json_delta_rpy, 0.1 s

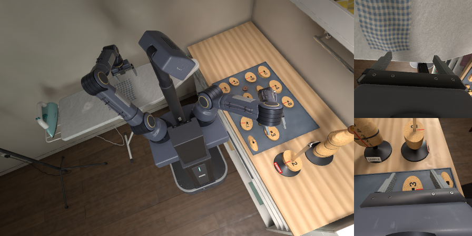R -180 -499 104, -76 0 -65, -2 100 3, 89. L 442 221 302, 0 0 -100, 0 -100 0, 110. Base. Camera -507 -2 1260, 48 1 -87, -31 -93 -19

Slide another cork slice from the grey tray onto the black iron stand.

{"right": {"position": {"x": 14.3, "y": -1.4, "z": -9.0}, "rotation": {"roll": -0.6, "pitch": 0.0, "yaw": 0.0}}}
